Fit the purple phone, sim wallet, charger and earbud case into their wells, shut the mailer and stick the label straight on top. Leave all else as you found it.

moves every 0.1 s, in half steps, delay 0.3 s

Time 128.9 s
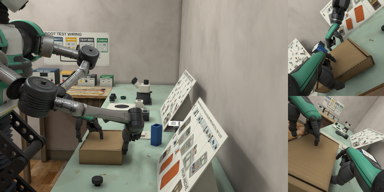C512 R486616531486596526502474597040t515509624i515584625m507544574r490540566l478539559e426552458 L449612539518598500402518502051t515499624i516409626m506456574r490459565l478460559e433539617

R476442459508504491500t500509500i500496500 L583476549501504487500t500489500i500511500e479470554
R455480433512504488500t500501500i500497500 L590494554499502487500t500490500i500512500e475480552
R440512417510504487500t500502500 L593502557498502484500t500491500i500506500e475486548
R441518425508504486500i500497500 L591504557498504484500t500495500i500503500e476490542
R461514455506502492500t501512498i501488498m500500498r500500498l501501499 L590506558499504482500t501494499i501510498e478494536
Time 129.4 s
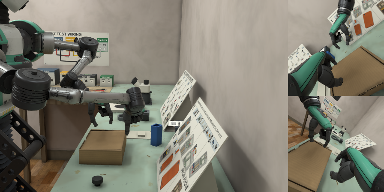C512 R487597525492595530502471596020t515523624i515571625m507544574r490540566l478539559e425545448 L463598547522597500403522504029t515485625i515424626m506456574r490459565l478460559e431528627

R485504485t500501500i500499500m500500501r499500500l501500500 L591504561500504480500t500499500i500503500
Rt501509498i501492498m500500499r500500499l500500499 L591506563498504480500t500498499i500503499
Rt499495501i499506501m500500502r500500501l500500501 L589506562496504479500t501488497i501510497m500500498r500500499l501500499
L587506561497504477500t500498500i500498500m500500501r500500501l500501501e484514517
L587504561498504473500e490514509
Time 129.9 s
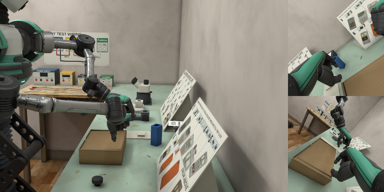C512 R477600513501594535502465594011t515528623i516564624m507544573r490540565l479539559e410546431 L488599562537593498407537507016t515476624i515434625m507456574r490459565l478460559e425526637

L586506563497504472500e491522505
L584510562497504472500e494532499
L581520561496504470500e499544491
L572526555496504470500e503550482
L542522533497502481500
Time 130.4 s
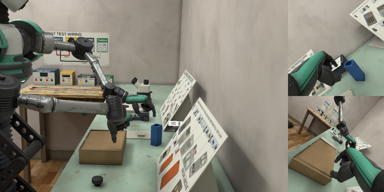C512 R477600513500594535502465594017t515524624i515569625m507544575r490540566l479539560e410546432 L512600578556583494418556509014t515474624i516432625m507456575r490459566l478461560e421529641

L515506511
hold
hold
hold
hold
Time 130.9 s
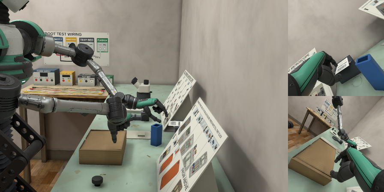C512 R477600513500594534502466594017t515524624i515569625m507544575r490540566l479539560e410546432 L525604587568573492428569509015t515474624i515432625m507456575r490459566l478461560e421537639

hold
hold
L518510495500498496500
L537518490499496493500
L542522490
L535518493
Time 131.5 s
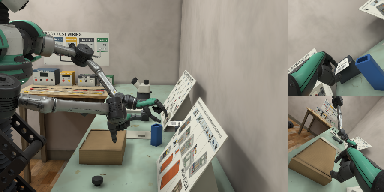C512 R477600513500594535502466594017t515524624i515569625m507544575r490540566l479539560e410546432 L525604587568573492428569509015t515474624i515432625m507456575r490459566l478461560e421538639

L520510498
hold
hold
hold
hold
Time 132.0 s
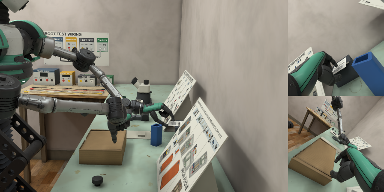C512 R477600513500594534502466594017t515524624i515569625m507544575r490540566l479539560e410546432 L533608586570571492430571508015t515474624i515432625m507456575r490459566l478461560e425543630

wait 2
Lt500496500i499504500
hold
Lt500496500i500504500
Lt500496500i501505500
hold
Lt500497500i500504500
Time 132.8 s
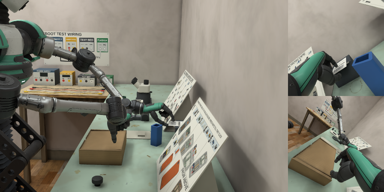C512 R477600513500594535502465594017t515524624i515569625m507544575r490540566l479539560e410546432 L533608586571570492430571507011t515472624i515434625m507456575r490459566l478461560e425543630

Lt500497500i500504500
Lt500497500i500504500
Lt500496500i501505500
Lt500496500i501505500
Lt500496500i501505500
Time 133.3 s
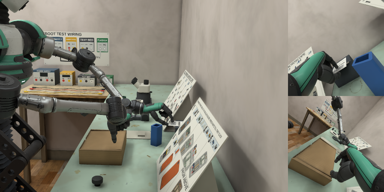C512 R477600513500594535502465594017t515524624i515569625m507544575r490540566l479539560e410546432 L533608586571570492430571507003t515467624i516440625m507456575r490459566l478461560e425543630

Lt500499500i500501500
Lt500491497i501509496m500500498r500500499l501499499
Lt502482493i503518492m500500497r500500497l501500497
Lt503476489i505524488m500500497
Lm500500497r500500497l501500497
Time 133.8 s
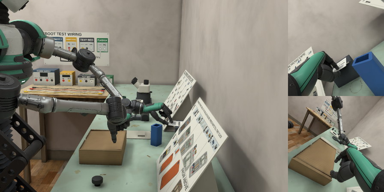C512 R477600513500594535502465594017t515524624i515569625m507544575r490540566l479539560e410546432 L533608586571570492430571507000t515464625i516445626m507456575r490459566l478461560e425543630

Lm500500497r499500497l501500497
Lt502480491m500500497
Lm500500497r500500497l500500498
Lm500500497r500499497l500500498
hold
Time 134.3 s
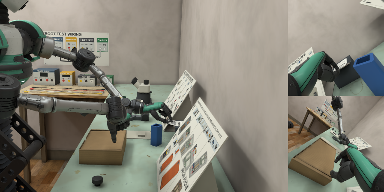C512 R477600513500594535502465594017t515524624i515569625m507544575r490540566l479539560e410546432 L533607586571570492431572507000t516459623i516447625m507456570r490459562l479461556e425543630

L505504498m500500497r500499497l500499498
L519500497
L526494496
L525490498t502479491m500499498r499499499l500499499
L516490498e507488494
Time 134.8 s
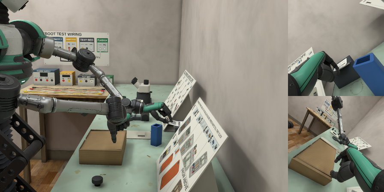C512 R477600513500594535502465594017t515524624i515569625m507544575r490540566l479539560e410546432 L534607586571570492431572507000t515460623i517447625m507456566r490459558l479461553e425543630

L513484499
L512478498
L513470499
L516464498
L518460499
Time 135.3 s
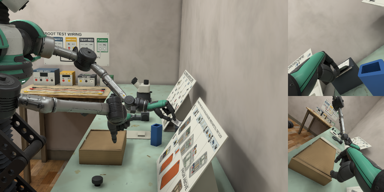C512 R477600513500594534502466594017t515524624i515569625m507544575r490540566l479539560e410546432 L538604585571570492430571508000t515460623i517450624m507455563r490458557l478459551e427542628

L519458497
L518460499e508476497
L518462499t504479491i504519491m500500499r500499499l500499499
L518460499
L512456498
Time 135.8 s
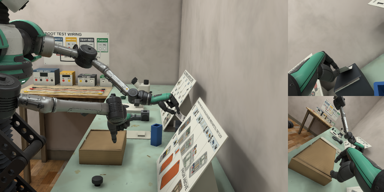C512 R477600513500594535502465594017t515524624i515569625m507544575r490540566l479539560e410546432 L542595585571570492430571508000t515459623i517450624m507455563r490458557l478459551e428538628

L505446498
L484444491e494460524
L450450474e488456534
L424460459500498500500e482464538
L414468452e479472534
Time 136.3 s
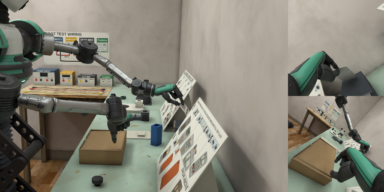C512 R477600513500594535502465594017t515524624i515569625m507544575r490540566l479539560e410546432 L546584584571570492430571507000t515459623i517449624m507455563r490457556l478458550e429532629

L410476451500498500500e482480527
L412480451e488484517
L410486451500498500500e489492515
L411488449e495496507
L409490448500498500500
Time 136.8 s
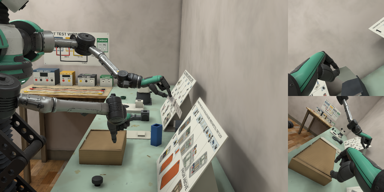C512 R477600513500594535502465594017t515524624i515569625m507544575r490540566l479539560e410546432 L528573574571570493430571506000t515458623i517449624m507455563r490457556l478458550e425523637

L409494448502498501500
L409500448502498501500e511506485
L410504446500498500500e517508477
L410508446500496500500e522516470
L410514446e524522465
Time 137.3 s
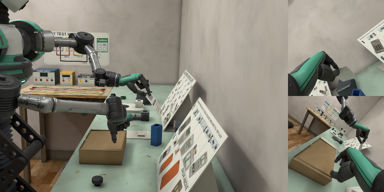C512 R477600513500594535502465594017t515524624i515569625m507544575r490540566l479539560e410546432 L504570562571570495430571506000t515458623i517449624m507455563r490457556l478458550e424522639

L412522447501498503500e526530455
L414526448501498503500e526536446
L417536449499496502500e525546437
L423546452500496500500e521552431
L440542463t505481491i504520489e513544445
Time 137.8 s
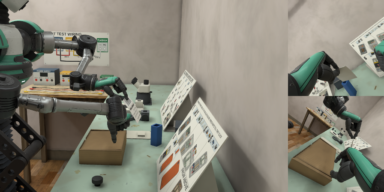C512 R477600513500594535502465594017t515524624i515569625m507544575r490540566l479539560e410546432 L481573548571571497430571505000t515458623i517449624m507455563r490457556l478458550e429526631

L471522481
hold
L500500500499500502500
hold
hold
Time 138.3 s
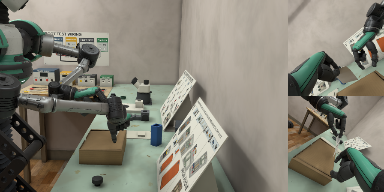C512 R477600513500594535502465594017t515524624i515569625m507544575r490540566l479539560e410545432 L465582538570571498429570503000t515459623i517450624m507455563r490457556l478458550e433537618

L500498500
hold
hold
hold
L496510500494490499500
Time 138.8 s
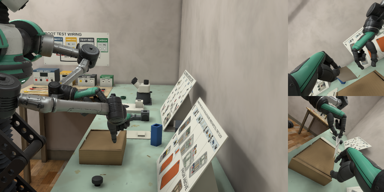C512 R477600513500594535502465594017t515524624i515569625m507544575r490540566l479539560e410546432 L465582538570572498429570503000t515459623i517449624m507455563r490457556l478458550e433537618

L494520499485482500500
L492524499480478500500
L491520501483480499500
L493512501489486500500
hold
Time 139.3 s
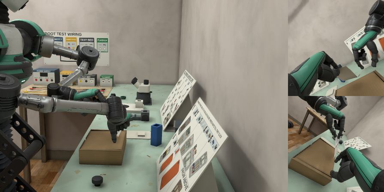C512 R477600513500594534502466594017t515524624i515569625m507544575r490540566l479539560e410546432 L464584538570572499429570495000t515459623i517449624m507455563r490457556l478458550e433540616

L500500500
hold
hold
hold
hold
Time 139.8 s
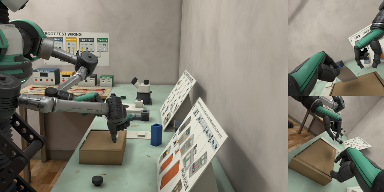C512 R477600513500594534502466594017t515524624i515569625m507544575r490540566l479539560e410546432 L463587539570571500430569482000t515459623i517449624m507455563r490457556l478458550e431546613

L500498500498500499500
L500500500
L500516500
L498532499e499512493
L492540499
L487538501e488528497
L482538501t506479491i504520490e479540504
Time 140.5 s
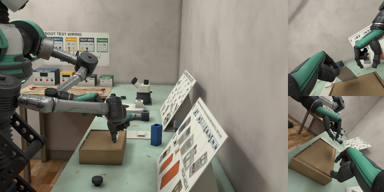C512 R477600513500594535502465594017t515524624i515569625m507544575r490540566l479539560e410546432 L463588539570571500430569481000t515459623i517449624m507455563r490457556l478458550e431547613

L478538501e473546506
L473538502i504519491e472548505
L474536500e470546504
L477536499e467544505
L480532500e469538506
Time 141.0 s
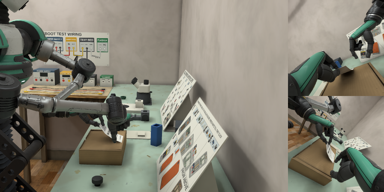C512 R477600513500594535502465594017t515524624i515569625m507544575r490540566l479539560e410546432 L459599539570571500430569482000t516459623i517450624m507455562r490457556l478458550e427555612

L487520501e481522505
hold
hold
L500500500
hold
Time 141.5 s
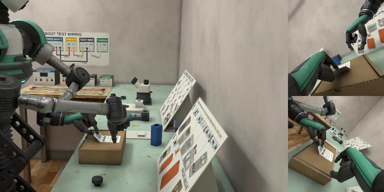C512 R477600513500594535502466594017t515524624i515569625m507544575r490540566l479539560e410546432 L454607539570571500430569482000t516459623i517450624m507455562r490457556l478458550e420565613

hold
hold
R499504532485500500500
R501508564472500499500
R501508583468500499500
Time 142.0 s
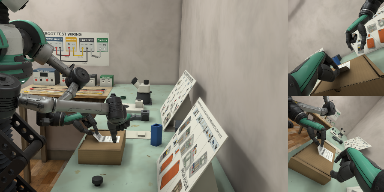C512 R477600513500594535502465594017t515524624i515569625m507544575r490540566l479539560e410546432 L454607539570571500430569482000t516459623i517450624m507455562r490457556l478458550e420565613

R501510579468500499500
R500512576468500499500
R500516570470500498500
R499522552481500498500
R499524532
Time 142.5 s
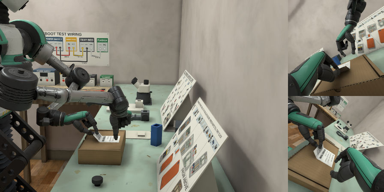C512 R477602527500599514502486599017t515524624i515569625m507544575r490540566l479539560e420542440 L454607539570571500430569482000t516459623i517450624m507455562r490457556l478458550e420565613

R498522514
R499518508500500500500
R499514502
R499510502
R498508499
